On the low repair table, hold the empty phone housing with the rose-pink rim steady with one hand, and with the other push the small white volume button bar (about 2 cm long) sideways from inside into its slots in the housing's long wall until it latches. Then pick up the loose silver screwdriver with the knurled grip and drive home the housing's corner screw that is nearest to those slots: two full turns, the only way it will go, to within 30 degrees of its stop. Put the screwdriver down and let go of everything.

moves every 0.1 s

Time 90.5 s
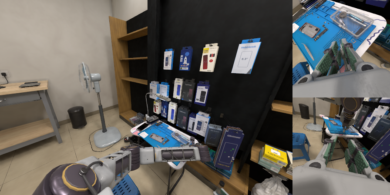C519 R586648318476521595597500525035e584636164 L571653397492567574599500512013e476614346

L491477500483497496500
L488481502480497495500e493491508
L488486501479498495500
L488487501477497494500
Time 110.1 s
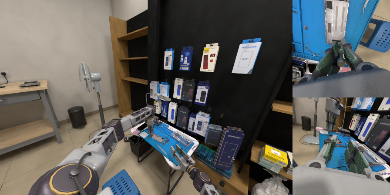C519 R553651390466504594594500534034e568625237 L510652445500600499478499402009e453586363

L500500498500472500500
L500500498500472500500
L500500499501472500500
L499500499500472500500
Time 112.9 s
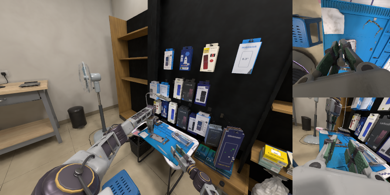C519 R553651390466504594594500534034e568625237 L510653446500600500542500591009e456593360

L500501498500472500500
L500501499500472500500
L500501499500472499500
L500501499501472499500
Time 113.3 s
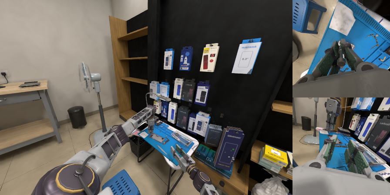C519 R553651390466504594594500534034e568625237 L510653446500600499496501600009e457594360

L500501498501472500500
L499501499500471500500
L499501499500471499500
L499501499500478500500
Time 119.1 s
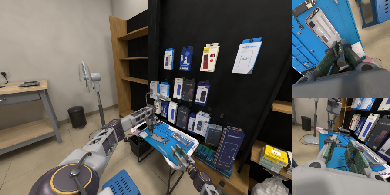C519 R553650389466504594594500534034e568625237 L510652445500600500416500446009e453587362

hold
L500499498
L500498498
hold
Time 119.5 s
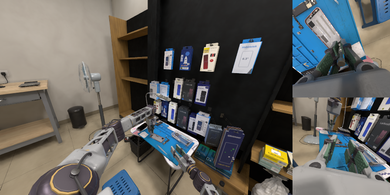C519 R553650389466504594594500534034e568625237 L510652445500600500416500446009e453587362

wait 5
L500499498
L500500498
hold
L499501498500497500500
L499501498500486500500
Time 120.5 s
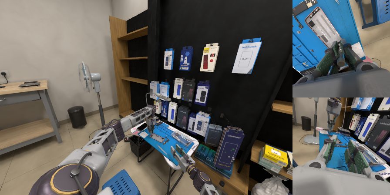C519 R553650390466504594594500534034e568625237 L510652446500600500419500442009e453587362

L500501498500476500500
L500501499500473501500
L500500499500472501500
L499501498500472500500
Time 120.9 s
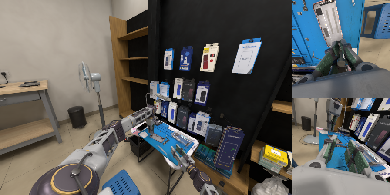C519 R553650390466504594594500534034e568625237 L510652446500600500449500414009e453588362

L499501498500472500500
L500500498500472500500
L500500498500472500500
L500501499500472500500
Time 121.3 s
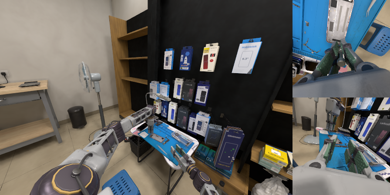C519 R553650390466504594594500534034e568625237 L510652445500600500489500401009e453589362

L500501499500472500500
L500501498500472500500
L500500498500472500500
L500500499500472500500
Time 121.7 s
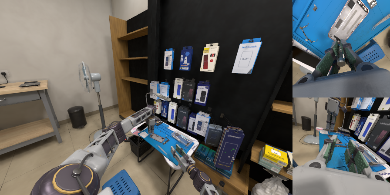C519 R553650390466504594594500534034e568625237 L510652446500600500525500403009e454590361

L500501499500472500500
L500500498500472500500
L500500498501471500500
L500500499500471500500
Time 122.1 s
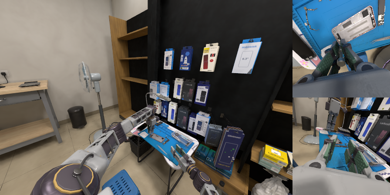C519 R553650390466504594594500534034e568625237 L510652445499600500567500426009e454591361

L500501499500472499500
L500501499501472500500
L500500498501472500500
L500500499500472499500
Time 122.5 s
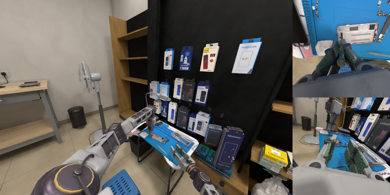C519 R553650390466504594594500534034e568625237 L510652445499600500589501455009e455592361

L500501499500472499500
L500501499500472500500
L500501499500472500500
L500500499500472500500
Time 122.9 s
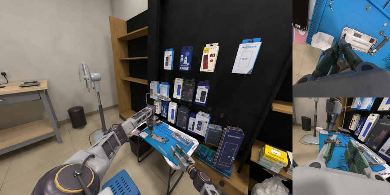C519 R553650390466504594594500534034e568625237 L510653446500600499600500496009e456592360

L500500498501472500500
L500501498501472500500
L500501499500472500500
L500501499500472500500
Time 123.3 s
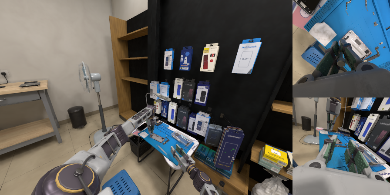C519 R553650390466504594594500534034e568625237 L510653446499600499591501542009e457594360

L500501499501471500500
L500501499501472499500
L500500499501472499500
L500500499500472500500
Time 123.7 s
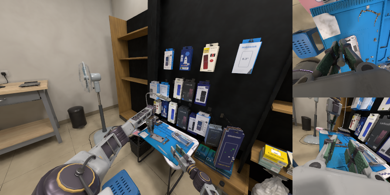C519 R553650390466504594594500534034e568625237 L510653446500600500569500573009e457595359

L500500499500472500500
L500501499501472500500
L500501499501472500500
L500501499501472500500
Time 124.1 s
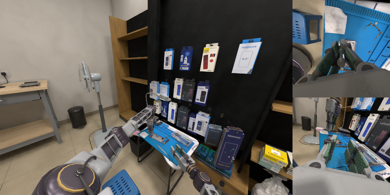C519 R553650390466504594594500534034e568625237 L510653446500600500528501596009e458596359

L500501499500472500500
L500501499500472499500
L500500499501472499500
L500501499501472500500
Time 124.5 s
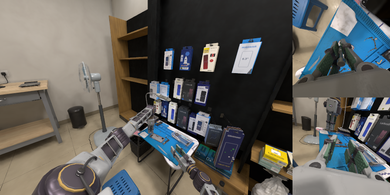C519 R553650390466504594594500534034e568625237 L510653446500600500486500599009e459597358

L501501498501471500500
L500501499501472500500
L500500499500473500500
L500500499500481499500
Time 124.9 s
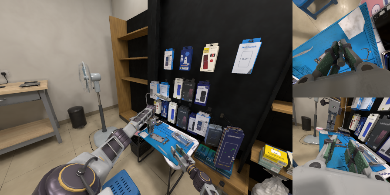C519 R553650390466504594594500534034e568625237 L510653446500600499448500586009e460598358

hold
hold
L501498499
L501496499500502500500
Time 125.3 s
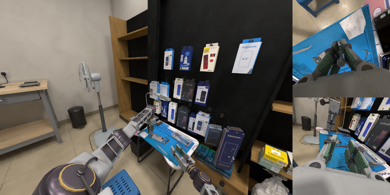C519 R553650390466504594594500534034e568625237 L510653445500600500446500584009e460599358

L501494498500517500500
L501493498501533500500
L500494498501540501500
L500496498500541501500
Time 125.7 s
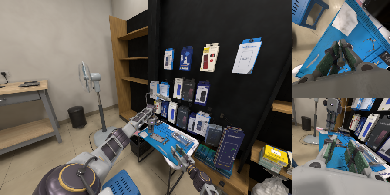C519 R553650389466504594594500534034e568625237 L510651445499600500493500600009e459598358

L500497498499541500500
L501498497500542500500
L501498497500542500500e498494503
L500498497500541500500
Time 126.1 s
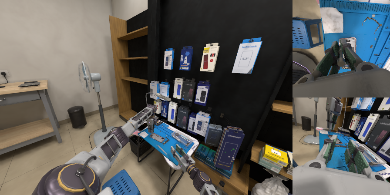C519 R553650389466504594594500534034e568625237 L511651445500600500553500584009e457596359

L499497498500541500500
L501498498500541500500
L500498498500541501500
L500498498500541501500
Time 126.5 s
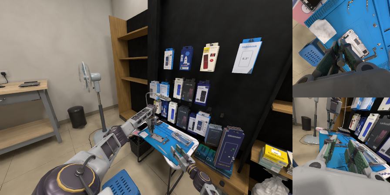C519 R553650389466504594594500534034e568625237 L511651444499600500593501537009e456595359

L500497498500541500500
L500497498500542500500
L501498498500541500500
L501498497500542500500
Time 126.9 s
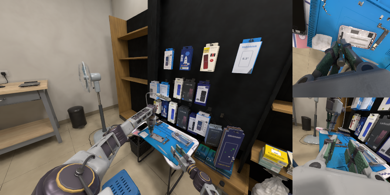C519 R553650389466504594594500534034e568625237 L511651444500600500598500482009e455594360

L500498497500542500500
L500498498500541500500
L500498498500541500500e501494502
L501497498501541500500
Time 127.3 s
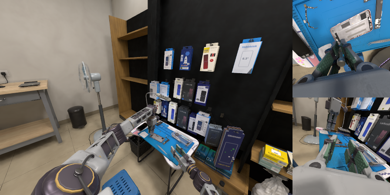C519 R553650389466504594594500534034e568625237 L511651444500600500563500422009e454592360

L501497498501542500500
L500498497500542501500
L499498498500541501500
L500498498500541500500
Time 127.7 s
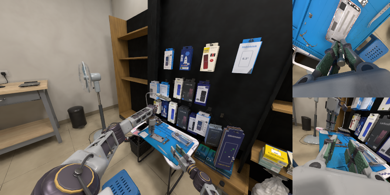C519 R553650389466504594594500534034e568625237 L512651443499600500512500401009e453591361

L501498498500541500500
L501497498500542500500
L500497498500542500500
L500498498500541500500
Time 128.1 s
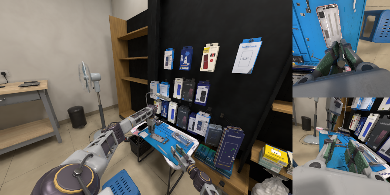C519 R553650389466504594594500534034e568625237 L512651443500600500444500417009e452590361

L501498497500541500500
L501498497500535500500
L500498498500518500500
hold
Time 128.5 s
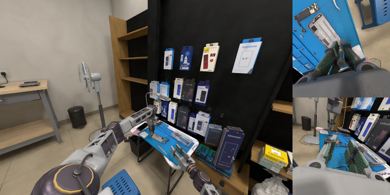C519 R553650389466504594594500534034e568625237 L512651443500600499416499446009e452590361

hold
L500497499501500500500
L499497501
L497498503500500500500
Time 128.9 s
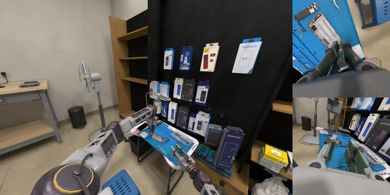C519 R553650389466504594594500534034e568625237 L512651443500600500416500446009e452590361

L496498503
L497498503
L497497504
L497498503
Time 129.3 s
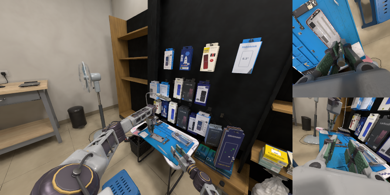C519 R553650389466504594594500534034e568625237 L510651445500600499416500446009e454589361

hold
L499499499
L499499499
L500499499
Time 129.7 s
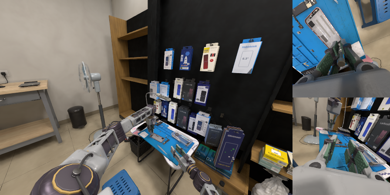C519 R553650389466504594594500534034e568625237 L510652446500600500416500446009e454589361

hold
hold
L499498499
L499499499
hold
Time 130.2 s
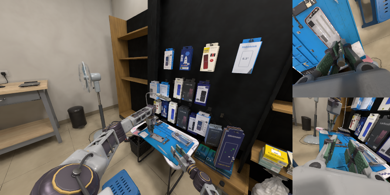C519 R553650389466504594594500534034e568625237 L510652446500600500416500446009e454589361

L500499498
hold
hold
hold
L500499499
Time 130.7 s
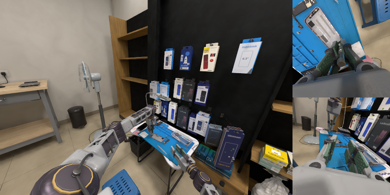C519 R553650389466504594594500534034e568625237 L510652446500600500416500446009e454589361

hold
L500498498
hold
hold
L499498499
